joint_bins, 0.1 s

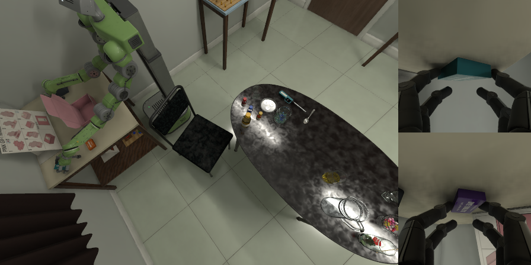R joints 4 19 45 45 11 -76 -55, 771 -292 27, 67 -21 -71, 30 95 0, 39, tips 18 -26 147, 18 30 147, -18 22 146, -18 -22 146. L joints 11 51 13 27 42 -47 -114, 881 265 29, 81 -17 -56, 20 98 0, 81, tips 19 50 147, 18 -48 147, -18 -30 147, -18 30 147. Torso joints 542. Base. Camera 97 1104 1092, -12 -34 -93, -78 61 -13

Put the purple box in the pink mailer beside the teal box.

128 128 128 128 128 128 128 46 128 130 127 128 126 127 128 125 127 128 130 127 128 128 128 128 128 128 128 131 128 127 128 128 128 128 128 131 128 128 125 128 128 128 128 128
